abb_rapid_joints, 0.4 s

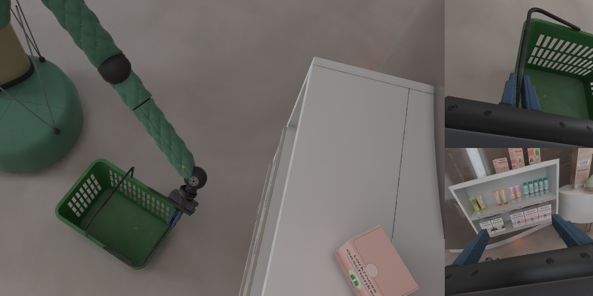R joints 47 67 -37 138 41 -35 -137, 674 -202 1098, 78 62 -11, 62 -78 1, 110. L joints 26 15 -3 38 -106 62 -102, 829 329 260, 35 -69 -63, -89 -45 0, 10. Torso joints 551. Camera 1340 109 2193, -32 26 -91, 51 86 6
T_ROB_R: MoveAbsJ [46.5,67.4,-37.5,138.2,40.8,-34.9,-137.0], vmax, fine, tool0;
T_ROB_R: g_MoveTo 110.0;
T_ROB_L: MoveAbsJ [25.5,15.0,-3.2,37.9,-106.0,62.1,-101.7], vmax, fine, tool0;
T_ROB_L: g_MoveTo 9.9;
Set_torso [550.9];

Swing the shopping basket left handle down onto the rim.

T_ROB_L: MoveAbsJ [26.6,14.7,-3.4,35.0,-105.8,60.8,-103.4], vmax, fine, tool0;
T_ROB_L: g_MoveTo 31.9;
